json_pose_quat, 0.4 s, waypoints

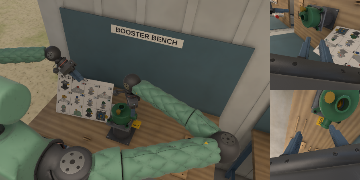R 579 -257 1086, 0 0 -100, 82 57 0, 70. L 634 92 1154, 1 -73 -69, 6 69 -73, 24. Base. Camera -151 -510 1997, 68 22 -70, 34 -94 4
{"right": {"position": [0.579, -0.257, 1.086], "rotation": [0.001, -0.463, -0.886, -0.001], "gripper": 0.070}, "left": {"position": [0.634, 0.092, 1.154], "rotation": [0.018, 0.024, 0.918, -0.396], "gripper": 0.024}, "base": [0.000, 0.000, 0.000]}

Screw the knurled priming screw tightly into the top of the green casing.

{"right": {"position": [0.573, -0.351, 1.116], "rotation": [0.001, -0.462, -0.887, 0.000]}, "left": {"position": [0.635, 0.091, 1.154], "rotation": [0.018, 0.023, 0.919, -0.393]}, "base": [0.000, 0.000, 0.001]}
